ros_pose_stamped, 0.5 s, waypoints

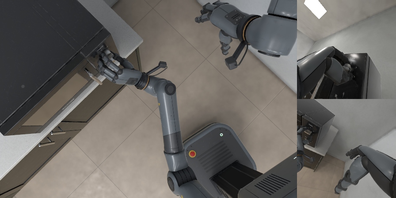R 584 -34 308, 0 0 -100, 100 0 0, 96, tips 17 -13 122, 29 106 124, 6 107 125, -18 107 121. L 744 248 143, 98 22 0, 14 -64 -76, 29, tips 17 -24 123, 25 -69 125, 6 -70 125, -14 -62 121. Camera 470 253 978, 9 -5 -99, -54 -84 0
right_pose: {position: {x: 0.5845, y: -0.0341, z: 0.3075}, orientation: {x: -0.707, y: -0.707, z: 0.000, w: 0.000}}
right_gripper: {position: 0.0960}
right_thumb: {thumb_x: 0.0168, thumb_y: -0.0127, thumb_z: 0.1219}
right_index: {index_x: 0.0291, index_y: 0.1059, index_z: 0.1235}
right_middle: {middle_x: 0.0056, middle_y: 0.1070, middle_z: 0.1246}
right_ring: {ring_x: -0.0180, ring_y: 0.1068, ring_z: 0.1211}
left_pose: {position: {x: 0.7441, y: 0.2480, z: 0.1434}, orientation: {x: -0.671, y: 0.222, z: -0.608, w: 0.362}}
left_gripper: {position: 0.0291}
left_thumb: {thumb_x: 0.0169, thumb_y: -0.0236, thumb_z: 0.1230}
left_index: {index_x: 0.0255, index_y: -0.0685, index_z: 0.1248}
left_middle: {middle_x: 0.0056, middle_y: -0.0699, middle_z: 0.1251}
left_ring: {ring_x: -0.0139, ring_y: -0.0620, ring_z: 0.1213}

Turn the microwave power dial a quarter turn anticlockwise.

right_pose: {position: {x: 0.5849, y: -0.0332, z: 0.3074}, orientation: {x: -0.707, y: -0.707, z: 0.000, w: 0.000}}
left_pose: {position: {x: 0.7435, y: 0.2487, z: 0.1390}, orientation: {x: -0.686, y: 0.190, z: -0.620, w: 0.331}}
left_gripper: {position: 0.0141}
left_thumb: {thumb_x: 0.0211, thumb_y: -0.0569, thumb_z: 0.1101}
left_index: {index_x: 0.0234, index_y: -0.0459, index_z: 0.1167}
left_middle: {middle_x: 0.0056, middle_y: -0.0545, middle_z: 0.1191}
left_ring: {ring_x: -0.0135, ring_y: -0.0619, ring_z: 0.1213}
